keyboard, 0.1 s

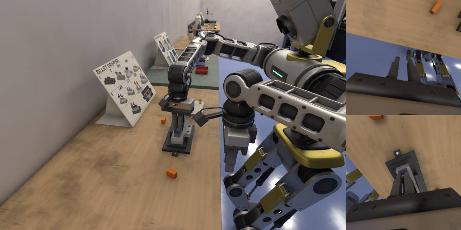R 18 415 660, 0 100 0, -94 0 35, 8. L 143 355 395, 0 100 0, 18 0 98, 21. Base. Camera 507, 0 48 88, 100 0 0

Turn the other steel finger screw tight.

R> e12 x8
